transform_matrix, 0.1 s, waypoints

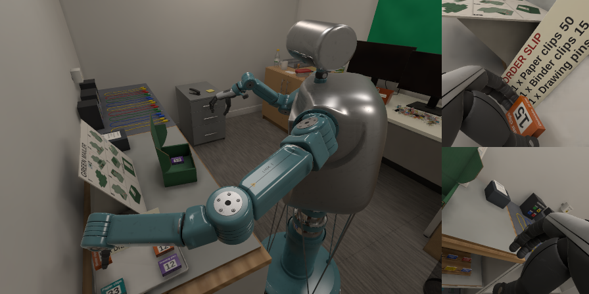R 535 -260 985, 25 7 -97, 94 24 26, 50, tips 14 14 124, 21 79 126, 4 79 125. L 574 568 882, 15 19 -97, -80 60 0, 53, tips 15 -13 124, 21 -81 125, 4 -81 125. Base. Camera 111 817 1493, 30 -79 -54, -94 -35 -1
right matrix: -0.254 0.935 0.246 0.535 0.967 0.243 0.072 -0.260 0.008 0.257 -0.966 0.985; gripper: 0.050; thumb: 0.014 0.014 0.124; index: 0.021 0.079 0.126; middle: 0.004 0.079 0.125
left matrix: -0.577 -0.803 0.149 0.574 -0.779 0.596 0.193 0.568 -0.244 -0.004 -0.970 0.882; gripper: 0.053; thumb: 0.015 -0.013 0.124; index: 0.021 -0.081 0.125; middle: 0.004 -0.081 0.125
base: 0.000 0.000 0.000

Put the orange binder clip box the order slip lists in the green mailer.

right matrix: -0.254 0.935 0.247 0.536 0.967 0.243 0.072 -0.259 0.008 0.257 -0.966 0.985; thumb: 0.015 0.014 0.124; index: 0.022 0.080 0.125
left matrix: -0.576 -0.804 0.149 0.572 -0.780 0.595 0.195 0.546 -0.246 -0.004 -0.969 0.891; gripper: 0.039; thumb: 0.016 -0.023 0.123; index: 0.021 -0.074 0.124; middle: 0.004 -0.076 0.124
